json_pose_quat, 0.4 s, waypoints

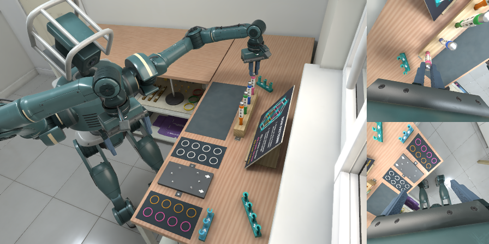R 416 -17 1100, 0 0 -100, 0 -100 0, 110. L 276 656 937, 0 0 -100, -46 -89 0, 15. Base. Camera 955 -133 1638, -63 35 -69, 59 80 -13
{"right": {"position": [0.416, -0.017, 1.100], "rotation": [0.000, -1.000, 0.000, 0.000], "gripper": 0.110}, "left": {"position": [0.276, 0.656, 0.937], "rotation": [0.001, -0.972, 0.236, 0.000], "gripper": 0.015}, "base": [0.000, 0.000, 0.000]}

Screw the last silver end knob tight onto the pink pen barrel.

{"left": {"position": [0.277, 0.657, 0.936], "rotation": [0.002, -0.880, 0.474, 0.001], "gripper": 0.000}}
